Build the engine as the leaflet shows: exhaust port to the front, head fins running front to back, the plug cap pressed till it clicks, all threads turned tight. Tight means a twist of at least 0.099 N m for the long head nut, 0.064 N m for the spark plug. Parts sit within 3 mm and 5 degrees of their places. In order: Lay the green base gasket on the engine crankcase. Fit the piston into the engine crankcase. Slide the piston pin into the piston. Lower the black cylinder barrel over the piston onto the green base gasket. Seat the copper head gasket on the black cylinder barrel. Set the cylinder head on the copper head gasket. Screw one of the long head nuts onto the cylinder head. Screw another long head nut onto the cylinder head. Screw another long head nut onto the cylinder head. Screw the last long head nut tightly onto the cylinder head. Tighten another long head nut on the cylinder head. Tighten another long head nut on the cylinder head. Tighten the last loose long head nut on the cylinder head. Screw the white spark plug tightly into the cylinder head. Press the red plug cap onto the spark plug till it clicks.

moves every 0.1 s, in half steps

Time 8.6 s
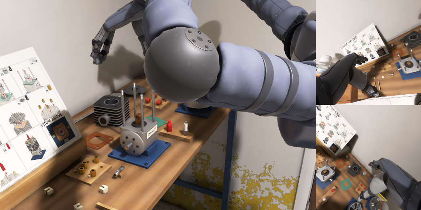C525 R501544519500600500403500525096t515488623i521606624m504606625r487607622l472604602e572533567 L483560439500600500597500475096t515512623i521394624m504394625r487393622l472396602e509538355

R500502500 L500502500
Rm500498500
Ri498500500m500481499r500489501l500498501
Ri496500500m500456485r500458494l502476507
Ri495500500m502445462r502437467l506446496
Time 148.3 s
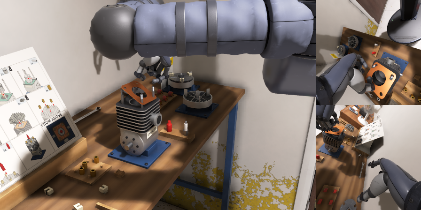C525 R472573560500600500432500427096t515488623i524604625m507606625r490540566l479539559e565521579 L492592485450587495431457442018t517476606i517429608m506456575r490460566l478461560e484537399

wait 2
L502506501499500502500
L502512501
L500522500499502502500
L501528498497502503500
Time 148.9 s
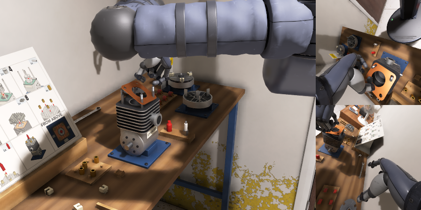C525 R472573560500600500432500427096t515488623i524604625m507606625r490540566l479539559e565521579 L492594485449586495431456442018t517476606i517429608m506456575r490460566l478461560e484538399

L501528498
L500524500
L500522500
L500520500499500502500
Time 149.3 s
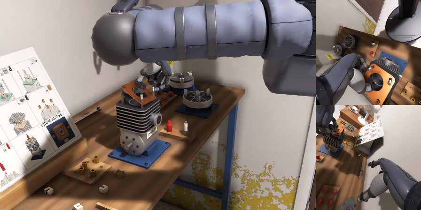C525 R472573560500600500432500427096t515488623i524604625m507606625r490540566l479539559e565521579 L492600485448585494431454443018t517476606i517429608m506456575r490460566l478461560e485540400

L501516498
L499514498
L497510495
L497504495
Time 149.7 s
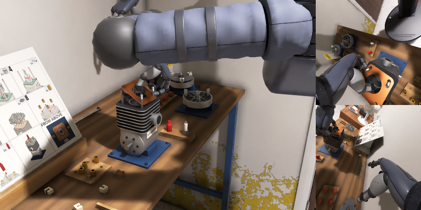C525 R472573560500600500432500427096t515488623i524604625m507606625r490540566l479539559e565521579 L492602485447585494432454443018t517476606i517429607m506456575r490460566l478461560e485542400

L497502495
L497502495
hold
Li500501500
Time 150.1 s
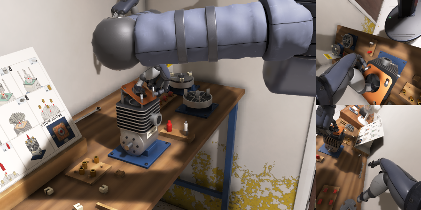C525 R472573560500600500432500427096t515488623i524604625m507606625r490540566l479539559e565521579 L491602484447585494432454443018t517476606i517430607m506456575r490460566l478461560e485541399

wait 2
Lt501496500i501504500
Lt501495500i501505500
Li500499500
hold
Lt500499500
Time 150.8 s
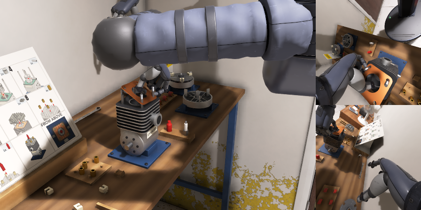C525 R472573560500600500432500427096t515488623i524604625m507606625r490540566l479539559e565521579 L491602484447585494432454443013t518471606i517430608m506456575r490460566l478461560e485541399

Lt500499500
Lt500498500
Lt500498500
Lt500498500
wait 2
Lt500499500
Lt500503500
Lt500500499i500504499m500500499r500500499l501500499
Lt500494497i501510497m500500497r500500497l501500497
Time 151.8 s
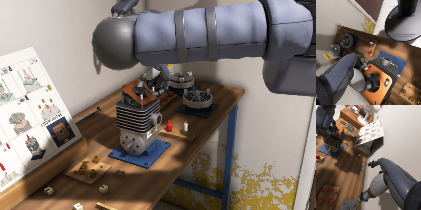C525 R472573560500600500432500427096t515488623i524604625m507606625r490540566l479539559e565521579 L491602484447585494432454443012t518470606i517430607m506456574r490460566l479461560e485541399

Lt501487494i502514494
Li502513494m500500497r500500497l501500497
Lt501488495i502513494m500500497r500500497l501500497
Lm500500497r500500497
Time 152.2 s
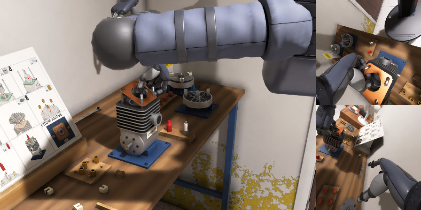C525 R472574560500600500432500427096t515488623i524604625m507606625r490540566l479539559e565521579 L491602484447585494432453443003t518465603i518437606m506456570r490460562l479461556e485541399

L506500500501502498500t501490497i502510495m500500497r500500497l500500498
Lt500494499i501507497m500500497r500500497l500500498
Lt500498500i501504498m500500497r500499498l500499498
Lt500501502i500500499m500499499l500499499
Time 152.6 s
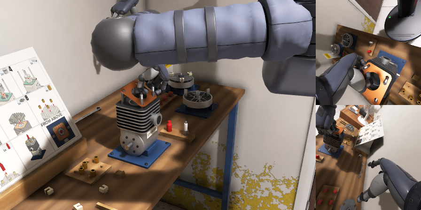C525 R472574560500600500432500427096t515488623i524604625m507606625r490540566l479539559e565521579 L490602483447585494432454443002t518463603i518437607m506456566r490460559l479460553e485541398

L508502502t500502502m500500501r500499501l500499501
hold
Lt500498500i501503498m500500503r500500503l500500502
Lt500496499
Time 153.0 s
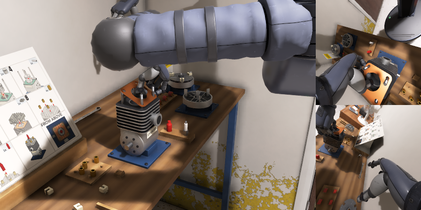C525 R472574560500600500432500427096t515488623i524604625m507606625r490540566l479539559e565521579 L491602484448585494432454443003t518465605i518437607m506456568r490459561l479460555e485542399

Lt500495499i501504499
hold
Lt500495498i501505498m500500499r499499499
Lt500494498i501505497
Lt500493497i501506496
hold
Lt500492496i501507496m500500499r500500499l500500499
hold
Lt501491496i502508496m500500498r500500498
hold
Lt501491496i502508495r500499499l501499499
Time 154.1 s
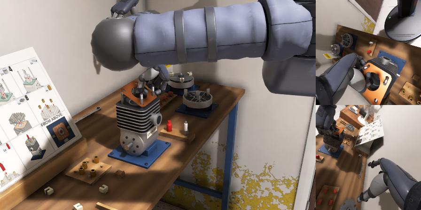C525 R472574560500600500432500427096t515488623i524604625m507606625r490540566l479539559e565521579 L490602483448585494432454443000t518463604i519440607m506456566r490459559l478460554e485542398

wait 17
Lm500500499r500500499l500500499
Lt500496499i500504497m500500501r500501500l501500500
Lt499507502i499496499m500500504r500502503l500500502
Lt498514503i498488500m500501507r500503504l501502505
Lt498515502i498487500m500500506r500501506l500501503
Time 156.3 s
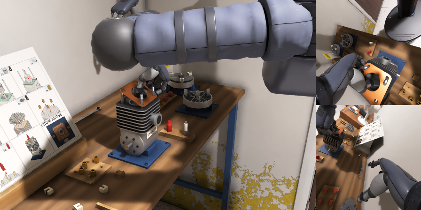C525 R472574560500600500432500427096t515488623i524604625m507606625r490540566l479539559e565521579 L491602484448585494431454444008t518469606i518435607m506457570r490460561l479460555e485542398

Lt499511501i499488500m500500505
Li499495500r500499503l500500502
Lm500500501
hold
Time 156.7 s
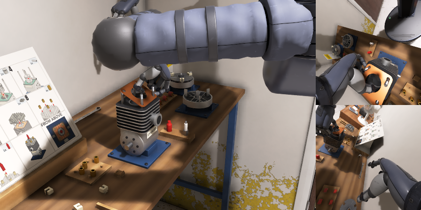C525 R472573560500600500432500427096t515488623i524604625m507606625r490540566l479539559e565521579 L492602484448585494431454444023t517479607i516425607m506457574r490460566l479460558e485541399

L499504502t500500499
L501502502i500500501l500501501
L501498502
L501492504i500500501
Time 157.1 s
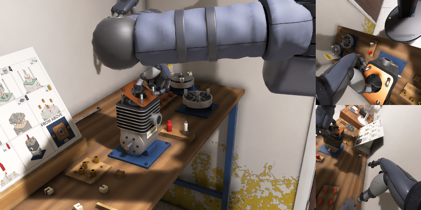C525 R472573560500600500432500427096t515488623i524604625m507606625r490540566l479539559e565521579 L492601484448585494431454444023t517479606i516425608m506457574r490460566l478461559e485541399

L501482504i500501500
L501474502
L502468499
L501462498500502500500
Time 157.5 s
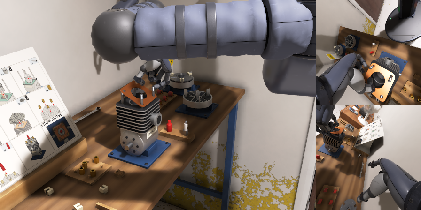C525 R472573560500600500432500427096t515488623i524604625m507606625r490540566l479539559e565521579 L492595485448585494431454444023t517479606i516426608m506457574r490460566l478461560e485539399

L501464496501510498500
L502474492501522496500e498478485
L501488488503534495500
L502496484504544493500
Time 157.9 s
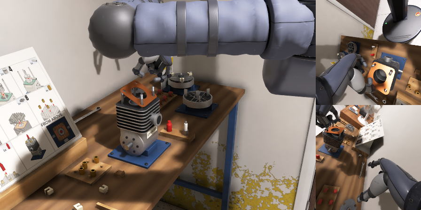C525 R472574560500600500432500427096t515488623i524604625m507606625r490540566l479539559e565521579 L492590483450587506420457457023t517479606i516426608m506457574r490460566l478461560e484536397

L503502482503548490500
L501506482501550490500
L500506484501550490500
L500508484500550492500
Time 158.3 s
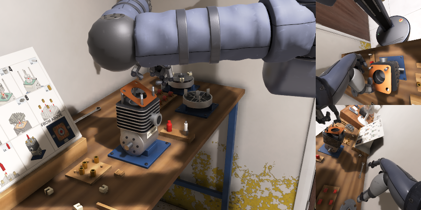C525 R472573560500600500432500427096t515488623i524604625m507606625r490540566l479539559e565521579 L493591480462590524407464490023t517479606i516426608m506457574r490460566l478461560e484540392

L500510484500550492500
L500512485498550491500e501504504
L500512485498550491500e500500515
L500514485496550491500
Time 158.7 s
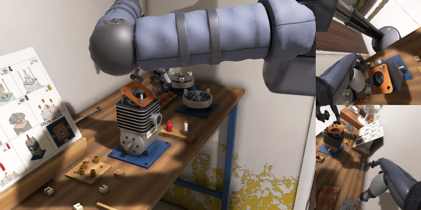C525 R472573560500600500432500427096t515488623i524604625m507606625r490540566l479539559e565520579 L494593477479592534408470525023t517479606i516426608m506457574r490460566l478461560e485542393

L502516486496550491500
L501512490496546493500
L500510492497534495500
L500508494497522497500
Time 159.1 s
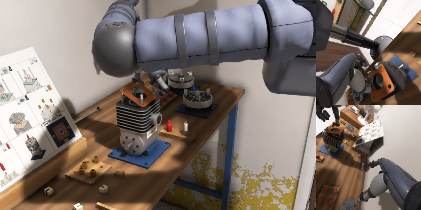C525 R472574560500600500432500427096t515488623i524604625m507606625r490540566l479539559e565521579 L495595475495593536418476552023t517479606i516426608m506457574r490460566l478461560e485544397

L499504496499512498500
hold
hold
hold
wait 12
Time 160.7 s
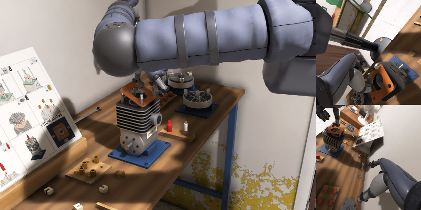C525 R472573560500600500432500427096t515488623i524604625m507606625r490540566l479539559e565521579 L494595475497593535420477555023t517479606i516426608m506457574r490460566l478461560e485544398

L500508500
L500516500499500502500
L502524499
L502528499
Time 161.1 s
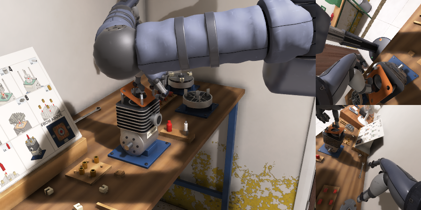C525 R472573560500600500432500427096t515488623i524604625m507606625r490540566l479539559e565521579 L495598475496594535420476555023t517479606i516426608m506457574r490460566l478461560e485545398

L500530500498500499500e501504504
L500530500e501502504
L502526501
L502522499
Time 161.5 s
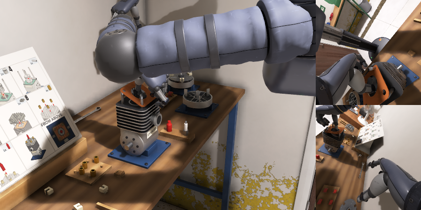C525 R472573560500600500432500427096t515488623i524604625m507606625r490540566l479539559e565520579 L495604475496594534420477555023t517479606i516426608m506457574r490460566l478461560e486547398

L502520499
L502516499
L503512497
L505506495
